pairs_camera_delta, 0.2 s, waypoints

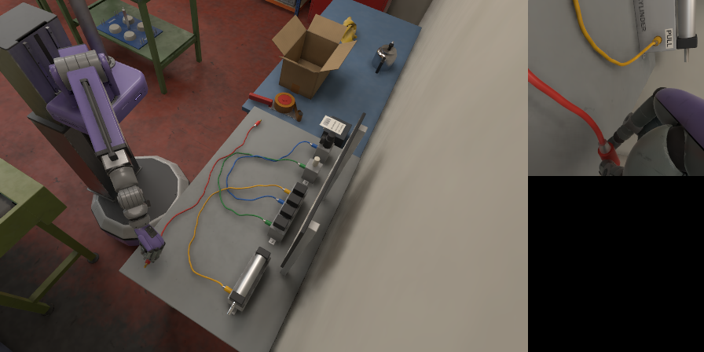R -401 286 1039, -38 86 35, 90 43 -8, 0, tips 15 37 120, 19 63 122, 6 33 81, -8 30 73, -17 31 64. Base. Camera 1126, 10 -51 -86

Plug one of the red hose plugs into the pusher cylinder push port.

position x=+64 y=-26 z=-24 rotation rx=+0.4 ry=-12.6 rz=-12.5 grip=+1 thumb thumb_x=+3 thumb_y=+19 thumb_z=-8 index index_x=+1 index_y=-23 index_z=-8 middle middle_x=+1 middle_y=-2 middle_z=-6 ring ring_x=+0 ring_y=-1 ring_z=-5 little little_x=+1 little_y=+0 little_z=-5 | base forward=+0 left=+0 turn_left=+0.0
